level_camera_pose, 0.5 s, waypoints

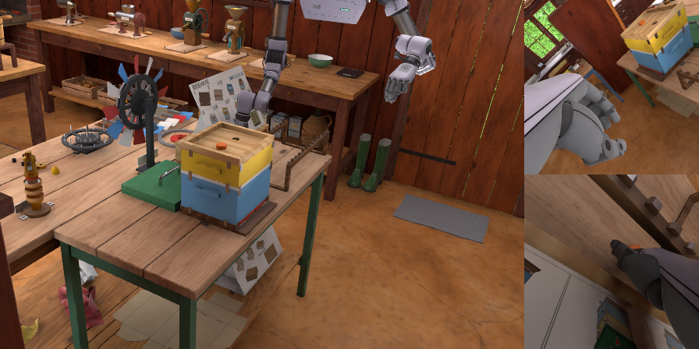R -66 885 1978, -62 76 19, 60 62 -51, 29, tips 55 104 74, 30 139 102, 5 155 100, -20 145 97, -44 122 85. L 540 554 1791, -7 99 -8, 66 10 75, 24, tips 15 -27 125, 22 -66 126, 5 -66 125, -11 -40 66, -27 -38 59. Base. Camera 962, 4 46 89, 100 -8 0
R484721744438576519560562449029t500500500i500500500m500500500r500500500l500500500 L635639698493599492566510575024t500500500i500500500m500500500r500500500l500500500 B500500500

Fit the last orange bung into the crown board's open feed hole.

R486725745447584515567551446029i500504496m500497503 Lr500499500
